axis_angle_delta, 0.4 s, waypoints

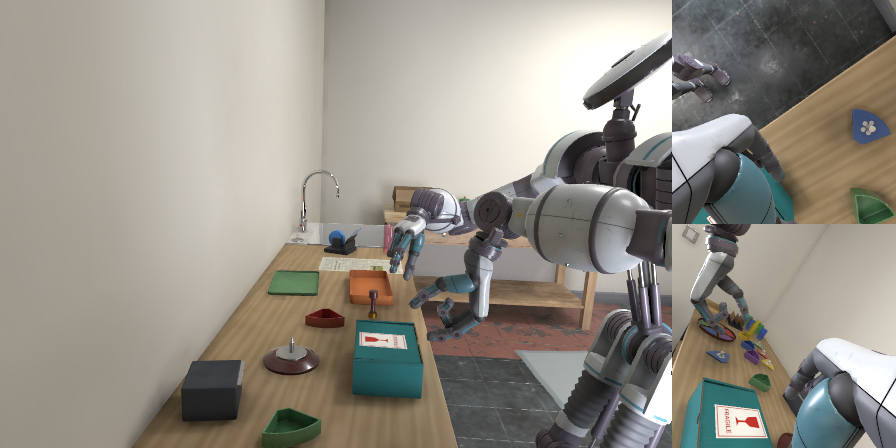R 596 -15 230, 25 34 -91, 53 74 42, 49, tips 21 11 153, 21 105 155, 8 54 93. L 598 300 224, 85 -12 -51, 50 -7 86, 34, tips 21 -20 153, 21 -95 155, 9 -54 93. Base. Camera 829 1202 598, -5 -98 -20, -100 4 3

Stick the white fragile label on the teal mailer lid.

done
